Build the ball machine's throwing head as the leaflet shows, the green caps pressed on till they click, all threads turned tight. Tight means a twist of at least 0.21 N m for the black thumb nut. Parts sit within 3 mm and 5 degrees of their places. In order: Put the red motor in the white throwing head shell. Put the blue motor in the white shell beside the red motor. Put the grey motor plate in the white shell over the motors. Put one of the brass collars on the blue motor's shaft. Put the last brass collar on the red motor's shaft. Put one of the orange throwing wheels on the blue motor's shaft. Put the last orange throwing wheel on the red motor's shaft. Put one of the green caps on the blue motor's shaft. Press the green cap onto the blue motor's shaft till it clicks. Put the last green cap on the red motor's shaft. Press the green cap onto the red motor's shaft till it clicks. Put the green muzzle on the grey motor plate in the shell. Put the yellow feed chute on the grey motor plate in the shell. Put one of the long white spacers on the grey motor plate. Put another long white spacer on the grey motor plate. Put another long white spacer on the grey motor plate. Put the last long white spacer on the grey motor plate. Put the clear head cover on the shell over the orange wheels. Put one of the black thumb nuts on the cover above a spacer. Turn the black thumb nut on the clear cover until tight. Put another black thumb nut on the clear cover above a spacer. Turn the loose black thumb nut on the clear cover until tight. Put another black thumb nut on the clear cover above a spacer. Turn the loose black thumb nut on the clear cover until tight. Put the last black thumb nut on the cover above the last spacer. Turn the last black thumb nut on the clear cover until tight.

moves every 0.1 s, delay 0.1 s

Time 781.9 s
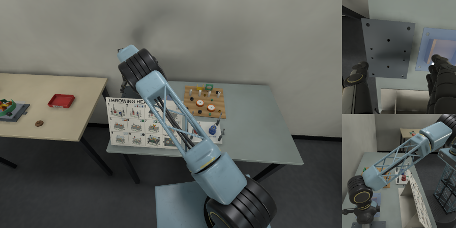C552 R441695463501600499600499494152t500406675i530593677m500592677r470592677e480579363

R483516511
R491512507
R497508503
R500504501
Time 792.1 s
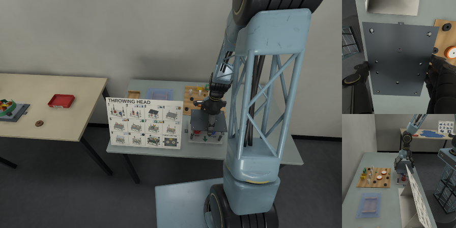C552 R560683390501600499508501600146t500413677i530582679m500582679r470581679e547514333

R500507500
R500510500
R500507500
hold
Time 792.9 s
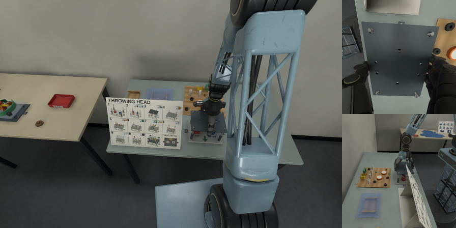C552 R560685390501600498508502600146t500413676i530581679m500582679r470581679e547515336

R500496500
R499496500
hold
hold
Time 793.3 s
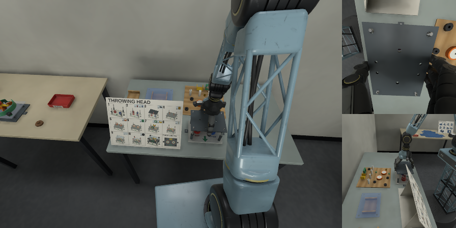C552 R560684390501600499507501600146t500413676i530581679m500582679r470581679e547514335

R500500500501500500500
R500503500
R500506500
hold
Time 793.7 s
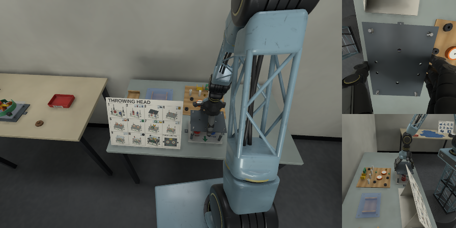C552 R560686390501600500507500600146t500413676i530581679m500582679r470581679e547515336

R500501500
hold
hold
hold
R500504500
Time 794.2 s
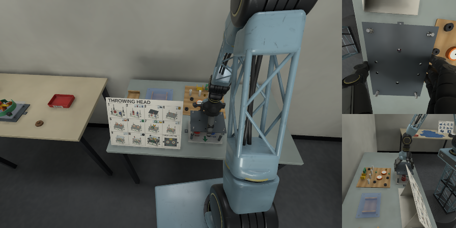C552 R560686390501600500507500600146t500413676i530581679m500582679r470581679e547515336

R500508500
R500514500
R500518500
R500521500
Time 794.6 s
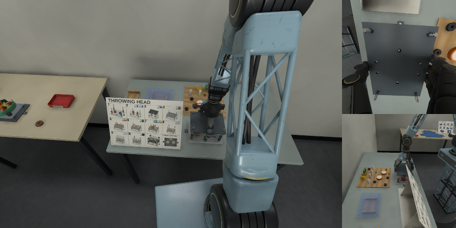C552 R560690390501600500507500600146t500413676i530581679m500582679r470581679e548517339

R500521500
R500516499
R500511500
R500507500
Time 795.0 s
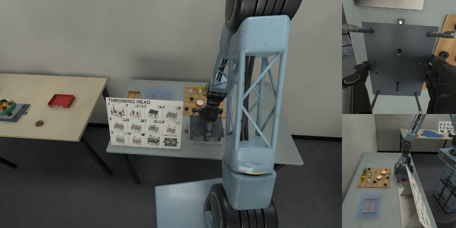C552 R560698390501600500508500600146t500413676i530581679m500582679r470581679e549522346

R500504500
R500501500
hold
hold
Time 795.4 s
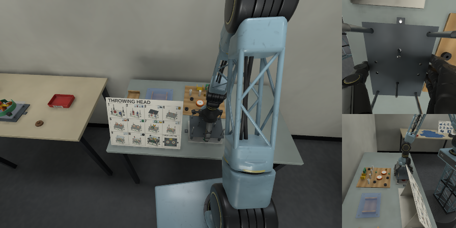C552 R560700390501600500507500600146t500413676i530581679m500582679r470581679e549524348

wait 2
R500500500t500510503i500494501m500496501r500494501
Rt500501500i500500501m500500501r500500501
Rt500499500i500501500m500501500r500501500
hold
Rt500499500i500501500m500501500r500501500
hold
Rt500497500i500504500m500504500r500504500
Ri500503500m500502500r500503500
hold
Rt500500501i500502500m500501500r500502500
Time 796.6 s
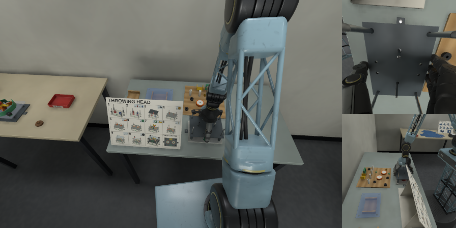C552 R560700390501600500507500600152t500407675i530587678m500587679r470587678e549524348

Ri500502500m500502499r500502500
Rt500501500r500502500
Rm500502499
Rt500501500
hold
R500499500
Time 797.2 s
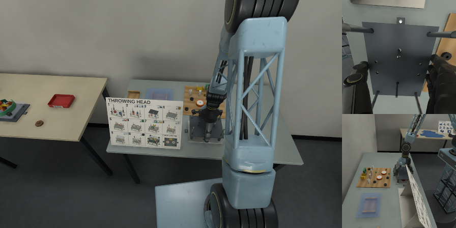C552 R560700390501600500507500600152t500408676i530589678m500589678r470589678e549524348

R500496500
R500492500
R500487499
R500483499
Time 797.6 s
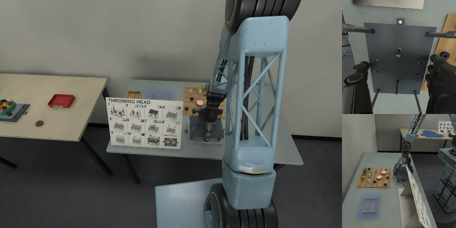C552 R560698390501600500508500600152t500408676i530589678m500589678r470589678e549523347

R500485499
hold
R500499500
hold
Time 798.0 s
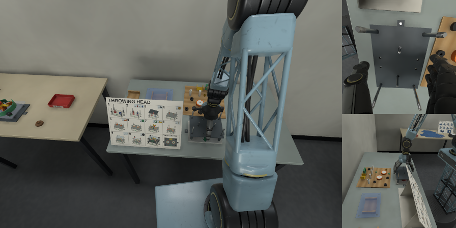C552 R560693390501600500507500600152t500408676i530589678m500589678r470589678e548519342

hold
Ri500502499r500502499
Ri500512495m500501500r500512495
Rt500499500i500521490r500521490
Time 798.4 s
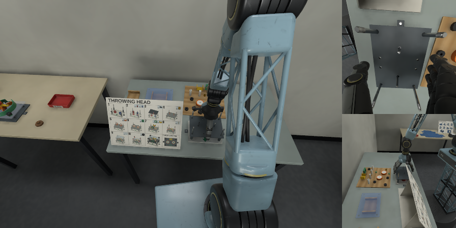C552 R560693390501600500507500600152t500408676i530590678m500589678r470590678e548519342

Ri500530482m500501500r500529483
Ri500521486r500521486
Ri500515489r500515489
Ri500508493r500509493
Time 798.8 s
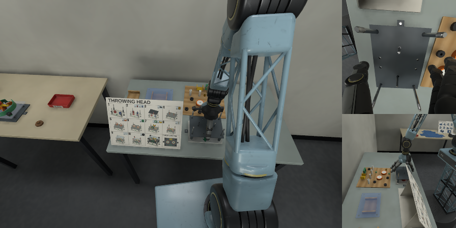C552 R560693390501600500507500600152t500407676i530618662m500590678r470618663e548519342

hold
hold
R501497500t500504500m500496500e497499498
R501494500t500507500m500493500
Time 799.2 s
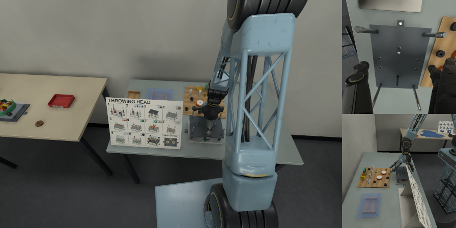C552 R560693390501600500508500600152t500407676i530620661m500590678r470624657e548519342

R500491500t500510500m500490500
R500488500t500510499m500490500
R500484500t500509499m500489500
R500481500500501500500t500508500m500489500
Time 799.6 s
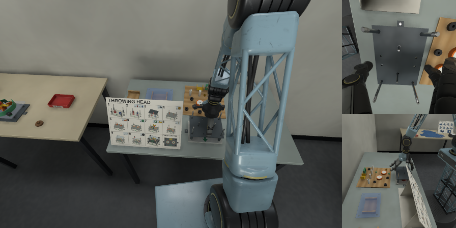C552 R560689390501600500508500600136t500419676i530619662m500578678r470624657e547517339

R502480503t500507500m500489500
R504481505499502500500t500507500m500489500
R506484508499503500500t500507500m500489500
R508487511500504500500t500507500m500489500
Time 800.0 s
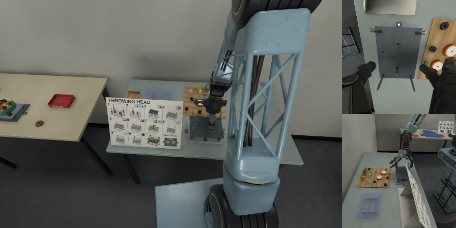C552 R561681392501600500510500600115t500427676i530619662m500565678r470624657e547513333

R510490513500505500500t500507500m500489500
R512493515500506500500t500508500m500489500
R512497516500506500500t500509499m500488498
R512499516500506500500t500509499m500488493
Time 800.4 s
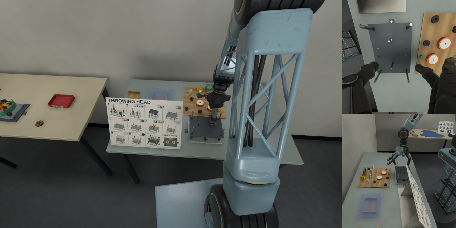C552 R566677397501600500517500598095t500434676i530619662m500552678r470624657e547513333

R513500515500506500500t500509499m500488488
R513500516501506500500t500509500m500489485
R512500515500506500500t500510500m500490488
R512500516500506500500t500510498m500490493
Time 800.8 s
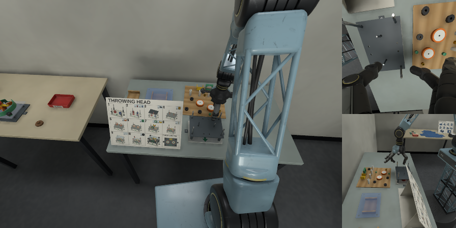C552 R571677404500600500526500597069t500444676i530619662m500536665r470624657e549516337

R512500516500506500500t500511493m500490497
R513500516501506500500t500511488m500494499
R513501515501506500500t500511485m500495500
R512502515500506500500t500510488m500496500
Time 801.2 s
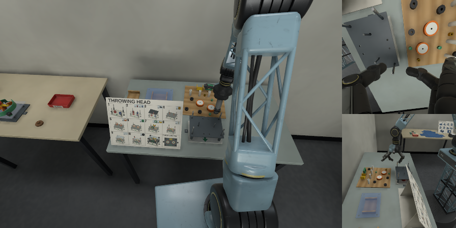C552 R576677411500600500535500594046t500458668i530619662m500527660r470624657e550518341

R512503516500506500500t500510492
R512505515500506500500t500508497
R512505515501506500500t500507500
R512506515501506500500t500505501
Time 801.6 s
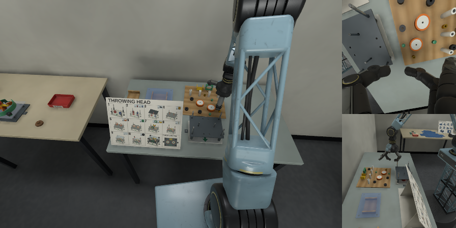C552 R581679417500600499543501590031t500469657i530619662m500523660r470624657e552522346

R511508514500506500500t500503500m500499499
R511510514500505500500t500505498i500503497m500493497r500498501
R510512512500505500500t500502500i500506495m500500501r500500499
R509513512501505499500t500502499i500505495m500496499r500500499
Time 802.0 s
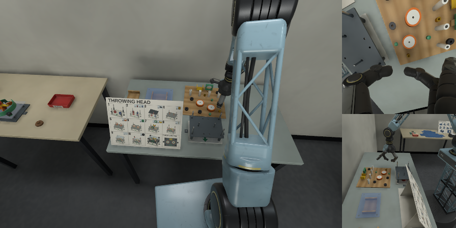C552 R587683424500600499551501586022t500474657i530618662m500520658r470621661e554528353

R508515510501504499500t500501501i500506494m500503502r500503497
R507515509501503500500r500503497
R507516508500503500500m500503501r500503497
R507517508500503500500
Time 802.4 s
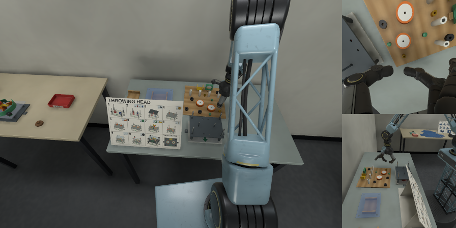C552 R590688427500600500555500583024t500475658i530624657m500522660r470618662e555532357

R505519507500503500500r500503497
R504519506501502500500
R504518505501502500500
R503517503
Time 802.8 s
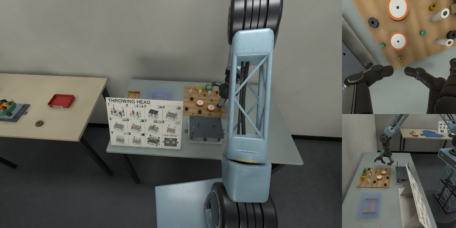C552 R592696430500600500558500581025t500475658i530624657m500523660r470616664e557538363

R502511501
Rr500506495
R499500500
R499500500
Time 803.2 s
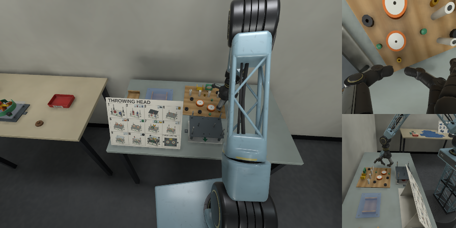C552 R593700431500600500559500581025t500475658i530624657m500523660r470617664e558542366

Rr500505496
Rr500505496
R500504500r500505496
R501512501500501500500r500504496
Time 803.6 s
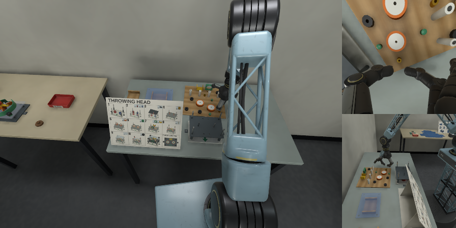C552 R593700431500600500559500581025t500475658i530624657m500523660r470621660e558542366

R501517501r500503497
R500515501
R500511500
R500508500
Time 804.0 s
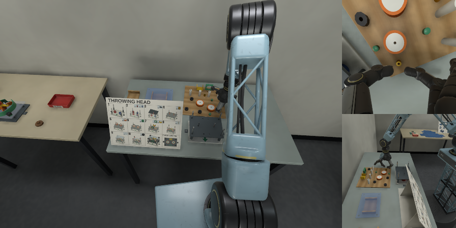C552 R593707431500600500560500580025t500475658i530624657m500523660r470624657e559545368

R501505500
R500503500
hold
hold
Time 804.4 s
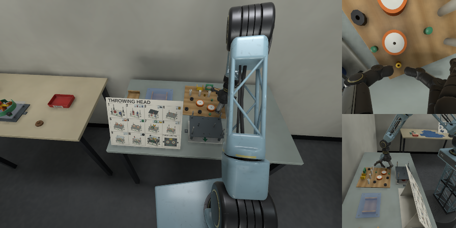C552 R593709431500600500560500580025t500475658i530624657m500523660r470624657e559547370

hold
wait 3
R500502500
R500505500
R500510500
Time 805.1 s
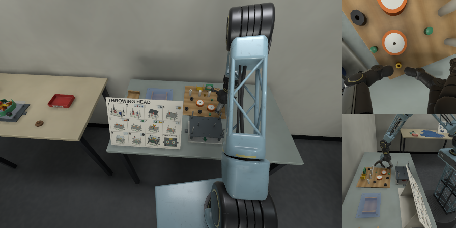C552 R593709431500600500560500580025t500475658i530624657m500523660r470624657e559547370

R500514500
R500515500
R500512500
R500507500
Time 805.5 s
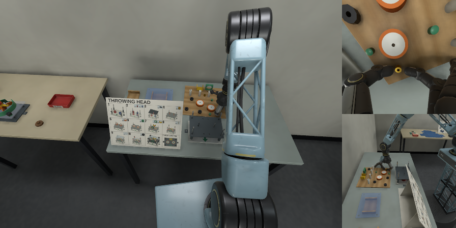C552 R593715431500600500560500580025t500475658i530624657m500523660r470624657e560551372

R500503499
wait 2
R500501499t500503501m500497501
R500499499t500504501m500496501
Rt500505500
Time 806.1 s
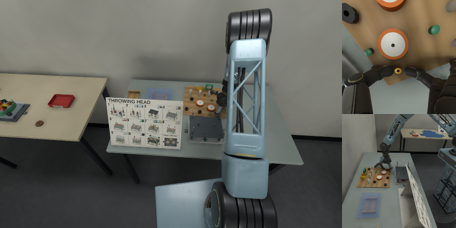C552 R593715431500600500560500580023t500476658i530624657m500522660r470624657e561551373

R500499500t500504500m500495500
Rt500504500m500495500
R500500500500499500500m500495500
Rt500504500m500495500
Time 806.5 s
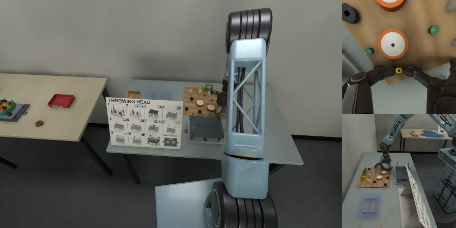C552 R593715431500600500559500580013t500480658i530624657m500517660r470624657e561551372

R500499499500500500500t500500498i500499501m500497498r500499501
R500493500500501500500t500502497i500497503m500494496r500493506
R499486499t500504496i500494505m500491494
R497476494500504500500i500492506r500492506e489482488
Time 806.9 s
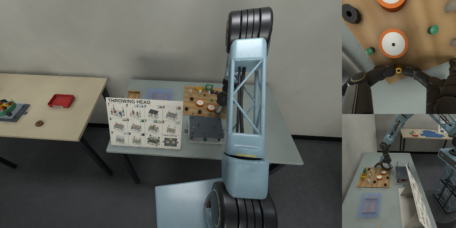C552 R593713431500600500560500580011t500480657i530623658m500515660r470622660e560550372

R494468487500507500500t500506498i500492506m500491496r500492506
R490461479500512499500i500492506r500492506
R486457472500516499500i500492505r500492505
R484457467500518499500t500505498i500492505r500492505
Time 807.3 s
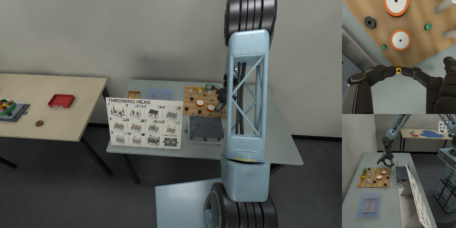C552 R590699424501600501570499572010t500481657i530614665m500514659r470612667e555540364

R484458464500519499500i500492505r500492505
R482464461500522499500i500494504r500492505
R479470457499524500500i500494504r500492505
R477483453499526499500i500494504r500493504
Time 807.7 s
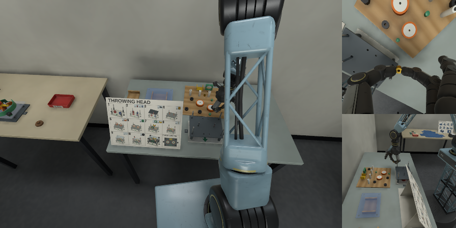C552 R582683409502600502588497548010t500482657i530605670m500515660r470603673e544524348

R478496452499526499500i500493504
R482510461499522499500i500493504
R487518473499515499500
R493521486499508500500i500496502
